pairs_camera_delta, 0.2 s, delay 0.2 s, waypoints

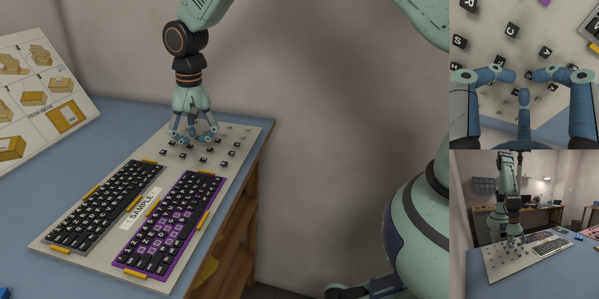R -78 -23 806, 2 86 52, -94 -16 30, 26, tips 0 -21 132, 18 10 133, -18 11 132. Base. Camera 435, -2 -85 -52

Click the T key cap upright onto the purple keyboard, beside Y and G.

position x=+6 y=-14 z=+50 rotation rx=+0.4 ry=+0.0 rz=+0.0 grip=+1 thumb thumb_x=+0 thumb_y=+0 thumb_z=+0 index index_x=+1 index_y=+0 index_z=+0 middle middle_x=+0 middle_y=-1 middle_z=+0 | base forward=+0 left=+0 turn_left=+0.0
